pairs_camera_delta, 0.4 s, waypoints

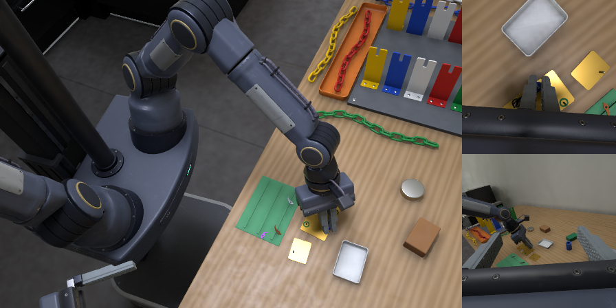R -133 218 561, 94 -30 13, 33 84 -43, 110. L 215 159 877, 23 79 57, -95 30 -4, 7. Camera 1752, -13 -54 -83

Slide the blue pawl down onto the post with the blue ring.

R: position x=+1 y=+0 z=+0 rotation rx=-0.1 ry=+0.0 rz=+0.0 | L: position x=-1 y=-5 z=-7 rotation rx=-0.1 ry=+0.2 rz=+0.2 grip=+7
